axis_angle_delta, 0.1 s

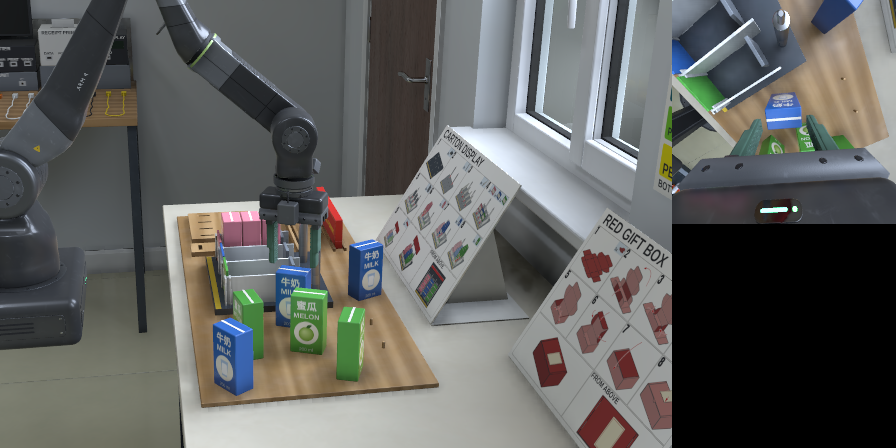R 539 -111 939, 1 0 -100, 90 -44 0, 63. Base. Camera 285 -1617 1575, 20 92 -35, 98 -20 2

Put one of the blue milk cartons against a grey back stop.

position: -0.1 0.0 -2.1; rotation: 0.42 0.88 -0.22 0.1
base: 0.0 0.0 0.0
